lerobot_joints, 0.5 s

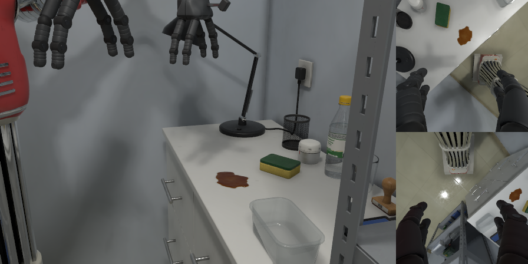R joints 98 8 -73 99 99 -106 3, 395 49 360, 0 0 -100, 0 100 0, 126, tips 18 -74 147, 18 74 147, -18 74 147, -18 -74 147. L joints 9 100 3 120 -76 94 -60, 346 453 313, 0 0 -100, 0 -100 0, 126, tips 18 74 147, 18 -74 147, -18 -74 147, -18 74 147. Torso joints 502. Camera 838 -370 424, -48 82 -31, 86 51 0
{"right_j1.pos": 98.1, "right_j2.pos": 8.2, "right_j3.pos": -73.1, "right_j4.pos": 98.5, "right_j5.pos": 99.4, "right_j6.pos": -106.5, "right_j7.pos": 2.6, "right_grip.pos": 100, "right_thumb_x.pos": 18.4, "right_thumb_y.pos": -73.8, "right_thumb_z.pos": 146.7, "right_index_x.pos": 18.4, "right_index_y.pos": 73.6, "right_index_z.pos": 146.7, "right_middle_x.pos": -18.4, "right_middle_y.pos": 73.6, "right_middle_z.pos": 146.7, "right_ring_x.pos": -18.4, "right_ring_y.pos": -73.6, "right_ring_z.pos": 146.7, "left_j1.pos": 9.1, "left_j2.pos": 100.3, "left_j3.pos": 3.2, "left_j4.pos": 119.9, "left_j5.pos": -75.7, "left_j6.pos": 94.1, "left_j7.pos": -60.0, "left_grip.pos": 100, "left_thumb_x.pos": 18.4, "left_thumb_y.pos": 74.0, "left_thumb_z.pos": 146.6, "left_index_x.pos": 18.4, "left_index_y.pos": -74.1, "left_index_z.pos": 146.5, "left_middle_x.pos": -18.4, "left_middle_y.pos": -74.1, "left_middle_z.pos": 146.5, "left_ring_x.pos": -18.4, "left_ring_y.pos": 74.1, "left_ring_z.pos": 146.5, "t1.pos": 502.3}

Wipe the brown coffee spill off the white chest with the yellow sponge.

{"right_j1.pos": 93.9, "right_j2.pos": 7.5, "right_j3.pos": -71.0, "right_j4.pos": 98.4, "right_j5.pos": 96.2, "right_j6.pos": -108.7, "right_j7.pos": 2.4, "right_grip.pos": 100, "right_thumb_x.pos": 18.4, "right_thumb_y.pos": -73.8, "right_thumb_z.pos": 146.7, "right_index_x.pos": 18.4, "right_index_y.pos": 73.6, "right_index_z.pos": 146.7, "right_middle_x.pos": -18.4, "right_middle_y.pos": 73.6, "right_middle_z.pos": 146.7, "right_ring_x.pos": -18.4, "right_ring_y.pos": -73.6, "right_ring_z.pos": 146.7, "left_j1.pos": 8.2, "left_j2.pos": 96.2, "left_j3.pos": -2.8, "left_j4.pos": 121.4, "left_j5.pos": -82.4, "left_j6.pos": 90.7, "left_j7.pos": -59.1, "left_grip.pos": 100, "left_thumb_x.pos": 18.4, "left_thumb_y.pos": 74.0, "left_thumb_z.pos": 146.6, "left_index_x.pos": 18.4, "left_index_y.pos": -74.1, "left_index_z.pos": 146.5, "left_middle_x.pos": -18.4, "left_middle_y.pos": -74.1, "left_middle_z.pos": 146.5, "left_ring_x.pos": -18.4, "left_ring_y.pos": 74.1, "left_ring_z.pos": 146.5, "t1.pos": 552.8}
